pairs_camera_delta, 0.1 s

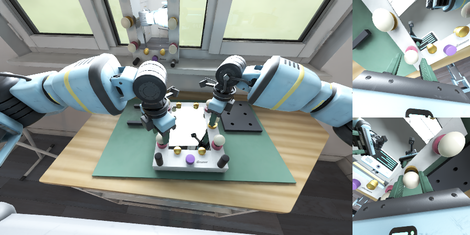R 159 8 493, 0 68 73, 56 -61 56, 39. L -55 62 414, 0 68 74, 66 56 -51, 50. Base. Camera 458, 0 -67 -74

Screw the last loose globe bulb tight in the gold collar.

R: position x=+0 y=+0 z=+0 rotation rx=+0.5 ry=+17.7 rz=+19.0 grip=-3 | L: position x=-3 y=-12 z=-11 rotation rx=+0.0 ry=-5.1 rz=-5.6 | base forward=+0 left=+0 turn_left=+0.0
